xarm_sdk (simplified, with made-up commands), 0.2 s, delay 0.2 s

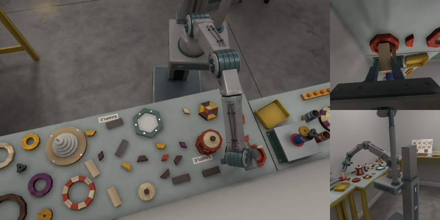R 680 246 107, -17 64 -75, -96 -27 -1, 31. Base. Camera 857 -223 1097, -37 6 -93, 0 100 6
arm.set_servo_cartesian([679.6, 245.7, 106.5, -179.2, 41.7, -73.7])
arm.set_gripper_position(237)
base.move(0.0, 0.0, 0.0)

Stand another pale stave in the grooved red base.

arm.set_servo_cartesian([678.6, 248.5, 104.1, -180.1, 41.5, -74.3])
arm.set_gripper_position(136)
